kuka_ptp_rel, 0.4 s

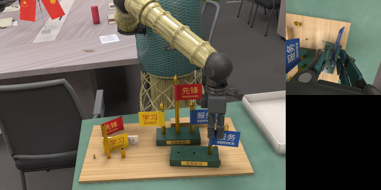R joints 119 -5 42 62 -38 -68 -41, 888 138 146, 0 0 -100, 99 -11 0, 30. Torso joints 558. Base. Camera 1744 -5 765, -87 -9 -48, -6 99 -8

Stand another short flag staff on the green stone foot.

PTP_REL {A1 1.01, A2 0.10, A3 0.26, A4 -0.17, A5 0.53, A6 -1.05, A7 -0.25}
GRIP(30.0)
